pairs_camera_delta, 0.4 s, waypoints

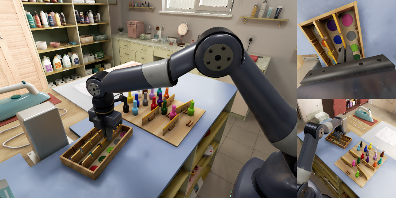R -154 145 623, -2 86 51, 91 24 -35, 3. Base. Camera 492, 2 -86 -51

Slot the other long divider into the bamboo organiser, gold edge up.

position x=+0 y=+1 z=+1 rotation rx=-0.3 ry=+0.1 rz=+0.0 grip=+12 | base forward=+0 left=+0 turn_left=+0.0
